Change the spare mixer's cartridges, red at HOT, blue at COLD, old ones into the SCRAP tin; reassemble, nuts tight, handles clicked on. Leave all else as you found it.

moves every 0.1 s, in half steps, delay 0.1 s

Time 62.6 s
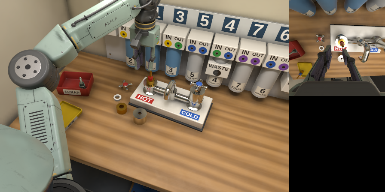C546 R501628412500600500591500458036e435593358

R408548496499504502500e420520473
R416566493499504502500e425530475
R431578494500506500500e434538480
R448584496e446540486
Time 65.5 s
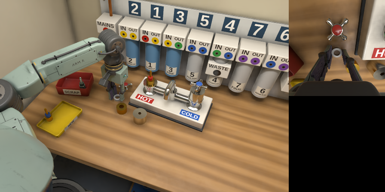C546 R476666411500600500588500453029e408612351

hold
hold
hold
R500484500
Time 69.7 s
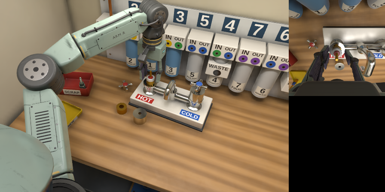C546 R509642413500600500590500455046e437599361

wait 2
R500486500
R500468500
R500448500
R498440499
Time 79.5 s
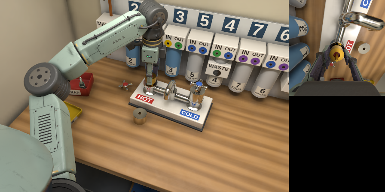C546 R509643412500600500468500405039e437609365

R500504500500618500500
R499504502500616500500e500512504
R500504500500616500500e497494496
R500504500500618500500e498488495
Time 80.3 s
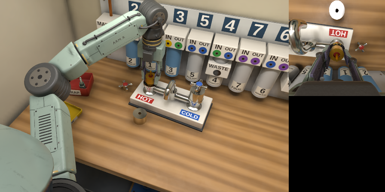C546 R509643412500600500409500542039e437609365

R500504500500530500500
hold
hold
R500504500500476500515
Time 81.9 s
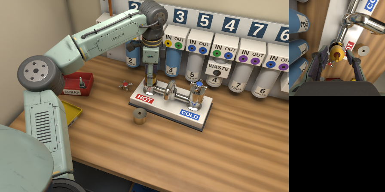C546 R509643412500600500501500400054e436601362

R500498500500376500500
R500500500500376500500e499502502
R500500500500374500500e499504502
R500500500500374500500
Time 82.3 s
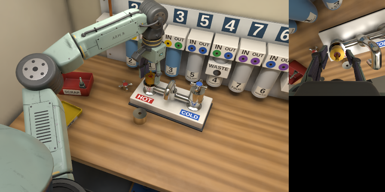C546 R509643412500600500578500438054e437598361

R500500500500374500500e500502500
R500498500500376500500
R500500500500374500500e499504502
R500498500500376500500
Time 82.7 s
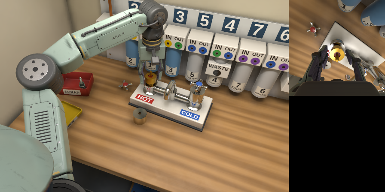C546 R509643412500600500597500523054e437598361

R500500500500380500460
R500500500500410500460e501496498
R500500500500448500460e498516508
R500500500500520500460
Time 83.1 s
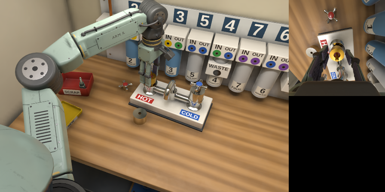C546 R509642412500600500557500582047e437597360

R500500500500584500460
R501500498500620500490e500522509
R501500498500626500490e500512504
R501500498500624500490
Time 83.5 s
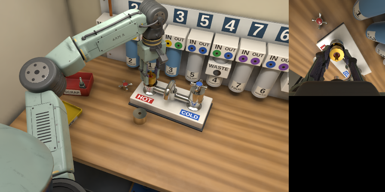C546 R509642413500600500592500539039e436603363

R498500499500626500500e501518507
R498500499500626500500
R498500499500624500500e501516507
R498500499500624500500
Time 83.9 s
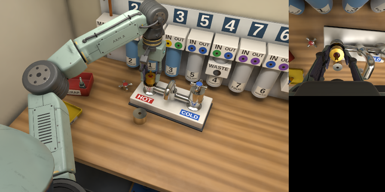C546 R509643413500600500588500452039e437606364

R498500499500622500500e502514505
R498500499500622500500e498502499
R497500501500624500500e497494496
R497500501500622500500e496486494
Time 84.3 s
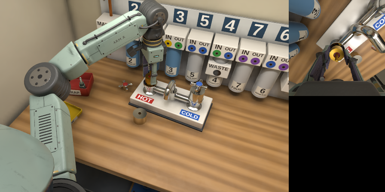C546 R509643412500600500519500402039e437609365

R497500501500622500500
R497500501500622500500e502512505
R497500501500622500500e500498500
R498500504500622500500e498488495
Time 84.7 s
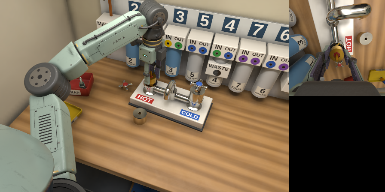C546 R509643412500600500436500423039e437609365

R498500504500620500500
R498500504500620500500e502514505
R498500504500622500500e499494497
R499500502500622500500e498488495
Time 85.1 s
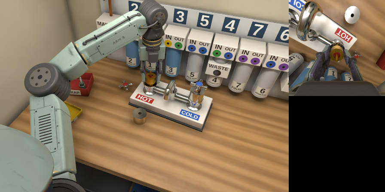C546 R509643412500600500400500499039e437609365

R501500503500616500500
R501500503500572500500
R501500503501530498500e498498499
hold
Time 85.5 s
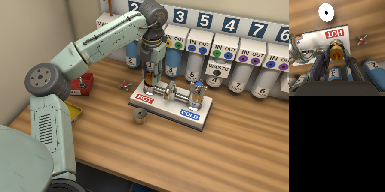C546 R509643412500600500421500561039e437610365

hold
R501500503501474498515
R501500503500446500500
R501500503500412500500e498488495
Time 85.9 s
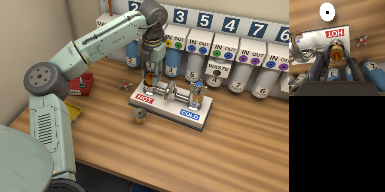C546 R509643412500600500415500553041e437608365

R500500500500388500500
R499500497502378501500e496478491
R500500500502378501500
R500500500501376498500e498474490
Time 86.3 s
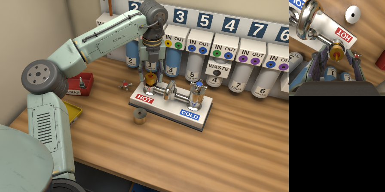C546 R509643412499600500403499476054e437606364

R500500500501376498500
R500500500500376500500e499474488
R500500500500374500500
R500498500500374500500
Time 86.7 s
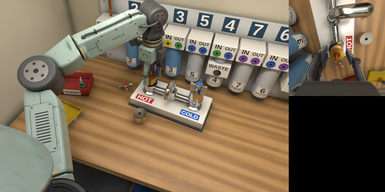C546 R509643412500600500457500410054e436601362

R500500500500374500500
R502500501500378500500
R500500500500376500500e499506502
R500498500501374498500
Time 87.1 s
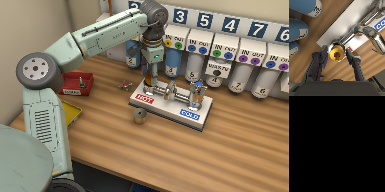C546 R509643413499600500544500410054e437597361

R500500500500374500500e497506501
R500498500500374500500
R500500500500378500500
R500500500500374500500e499504502
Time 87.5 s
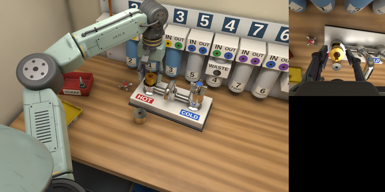C546 R509642412500600500598500478054e437598361

R500500500500374500500
R500502500500374500500e498508504
R500500500500380500460
R500500500500410500460
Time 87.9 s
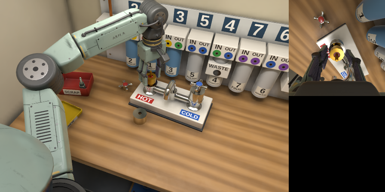C546 R509643412500600500577500563054e437598361

R500498500500452500460
R500500500500522500460
R500500500500584500460
R500500500500616500500e499526511
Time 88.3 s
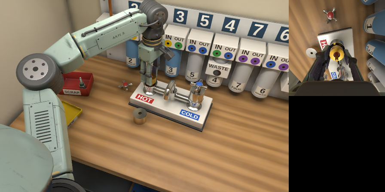C546 R509642413500600500568500573039e437598361

R500500500500622500500
R498500499500624500500e498522508
R498500499500622500500
R498500499500622500500e500522509
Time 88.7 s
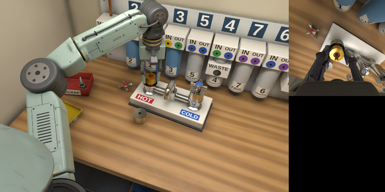C546 R509643413500600500600500494039e437604363

R498500499500622500500e501518507
R498500499500624500500
R498500499500624500500e500514504
R497500501500622500500e499492497
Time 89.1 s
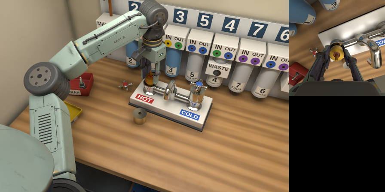C546 R509643412500600500559500419039e437608365

R497500501500620500500e499490497
R497500501500622500500
R497500501499624502500e501508503
R497500501500622500500e499490497
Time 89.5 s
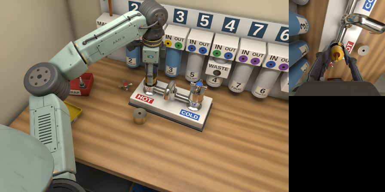C546 R509643412500600500475500403039e437609365

R499500502500622500500e499492497
R499500502500624500500
R499500502500622500500e500500500
R499500502500622500500e500488496
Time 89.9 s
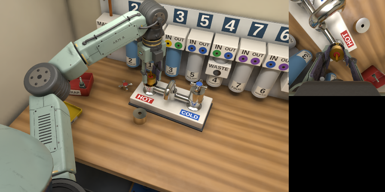C546 R509643412500600500410500457039e437609365

R499500502500622500500
R499500502500622500500e501510503
R499500502500614500500
R501500503500574500500
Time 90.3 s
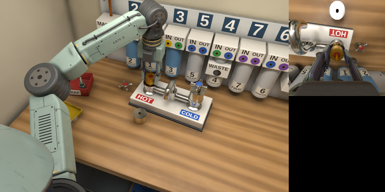C546 R509643412500600500410500543039e437609365

hold
hold
R501500503500500500500
hold
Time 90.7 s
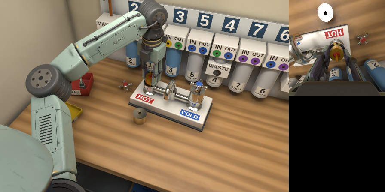C546 R509643412500600500421500561039e437611366

hold
R501500503500474500515
R501500503502446501500e498486495
R500500500502414501500
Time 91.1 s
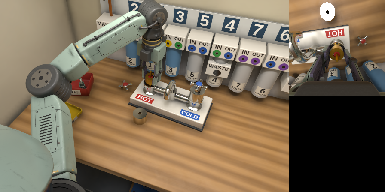C546 R509643413500600500415500552043e437611366

R499500497500390500500e496482494
R500500500501378498500
R499500502500374500500e497478492
R500500500500374500500
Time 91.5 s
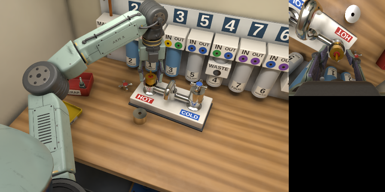C546 R509643413500600501403500476054e436608365

R500498500500378500500e500478491
R500500500500374500500e499474488
R500498500500372500500
R501500498500376500500e499474488
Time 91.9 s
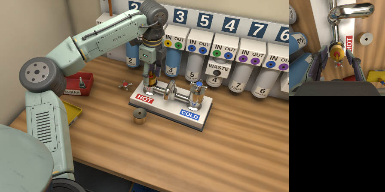C546 R509643413500600500459500409054e436603363

R500500500501378498500
R500498500501376498500
R500500500500378500500e501498498
R500500500500376500500
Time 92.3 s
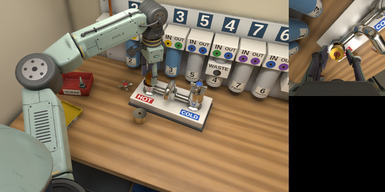C546 R509643412500600500545500410054e436598361

R500500500500376500500e501506503
R500498500500372500500
R500500500500374500500e501506503
R500500500500376500500
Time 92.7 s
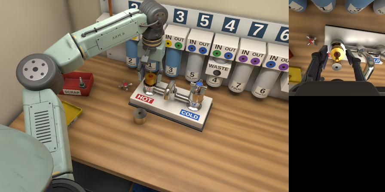C546 R509643412500600500598500479054e437598361

R500500500500376500500
R500500500500374500500e500500500
R500500500500382500460
R500502500500408500460
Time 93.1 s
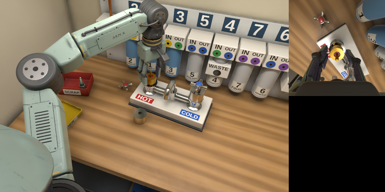C546 R509642412500600500578500563054e437598361

R500500500500452500460e499504502
R500500500500522500460e496526512
R500500500500584500460
R500500500500618500490e499526511
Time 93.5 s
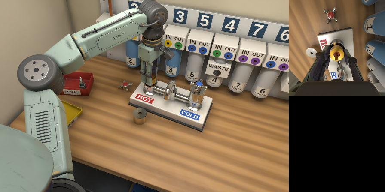C546 R509642413500600500568500574039e437600362

R500500500500624500490e500512504
R500500500500624500490
R498500499500622500500e499518506
R498500499500624500500
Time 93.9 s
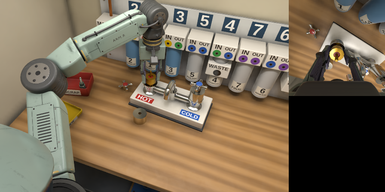C546 R509643413500600500600500495039e437604364

R498500499500624500500e501518507
R498500499500622500500
R498500499500622500500e500512504
R497504501500622500500e499504502
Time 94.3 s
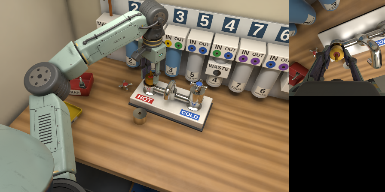C546 R509643412500600500559500419039e437608365

R497506501499620502500e498498499
R497508501499620502500e497492496
R497512501500624500500e495498497
R497512501500624500500e498512504
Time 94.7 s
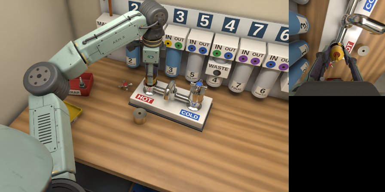C546 R509643412500600500476500403039e437608365

R497512501499624502500e497506501
R499512502499620502500e497494496
R498512504500622500500e497504501
R498512504500622500500e498514504
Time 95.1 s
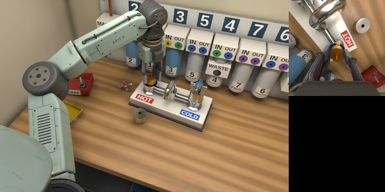C546 R509643412500600500409500458039e436608365

R499512502500622500500e498498499
R499512502500626500500e498498499
R500508500500616500500e500510504
R498506499499578502500e500512504
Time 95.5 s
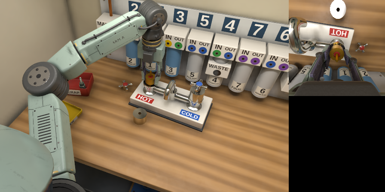C546 R509643413501600500409501541039e436608365

hold
hold
R500506500500504500500
hold
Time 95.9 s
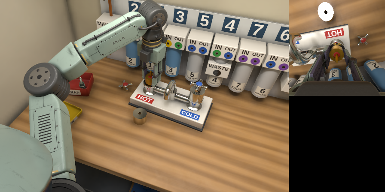C546 R509643412500600500420500560039e436609365

R500506500500502500515
hold
hold
hold
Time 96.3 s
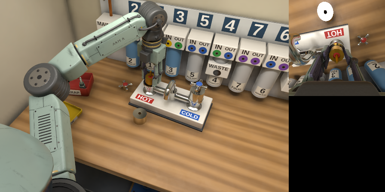C546 R509644412500600500421500561048e436610365

hold
hold
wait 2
R500484500
R500466500
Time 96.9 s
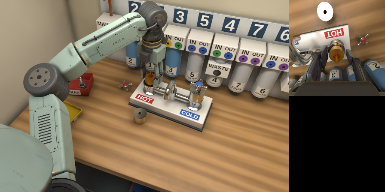C546 R509644412500600500421500561054e436610365

R500444500
R500434500e520464492
R499438493500504500500
R495452484500506500512
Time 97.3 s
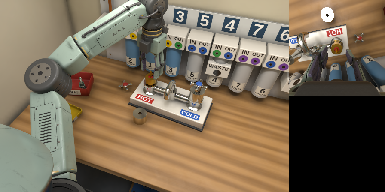C546 R509632412500600500421500561054e439605364

R488476462500508500500
R479498440499508502500e455500486
R473518421500508500500e434506480
R470538413500508500500e428518479
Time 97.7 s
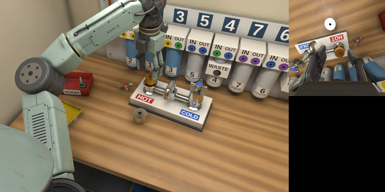C546 R506628403500600500424500566066e435602362

R471560416500510500500e430534482
R477578430497510501500e441544488
R483584449497510501500e452538489
R490582468498508499500e463512484
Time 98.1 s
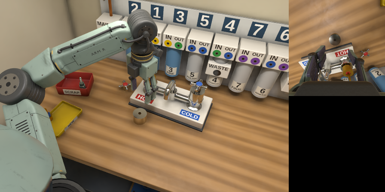C546 R500641387500600501429499570066e421608358

R494564481e476502486
R496544491498502499500e488506494
R499526497
R500516500
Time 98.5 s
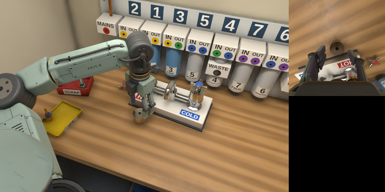C546 R499653384500600500431500573066e415610356

R500506500
hold
hold
R500510500
R500522500
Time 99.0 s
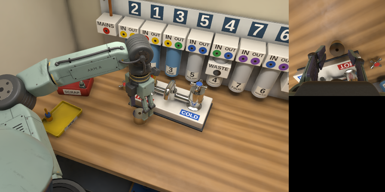C546 R499655384500600500431500573066e415611356

R500534500
R500538500500498500500
R500532500
R500522500e498502499
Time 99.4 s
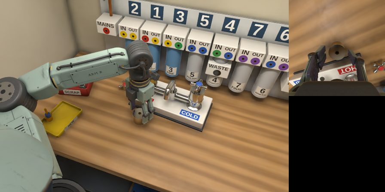C546 R499661384500600500431500572066e414615357

R500514500e498500499
R500508500
R500504500
hold
